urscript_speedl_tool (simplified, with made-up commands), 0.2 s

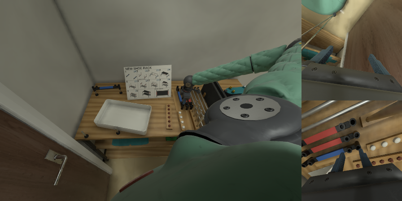R 276 755 636, 0 100 0, -8 0 -100, 43. L -302 956 -182, -25 87 42, -90 -5 -44, 110. Base. Head -38 50. Camera 1653, 0 77 64, 100 0 0

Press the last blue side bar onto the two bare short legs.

right: speedl(in_tool([-0.008, -0.044, 0.008, -0.01, 0.00, 0.66]), a=5)
right: rq_move(190)
left: speedl(in_tool([-0.002, -0.001, 0.001, 0.00, 0.00, 0.00]), a=5)
left: rq_move(0)
set_base([0.000, 0.000, 0.00])
set_head([0.00, 0.00])
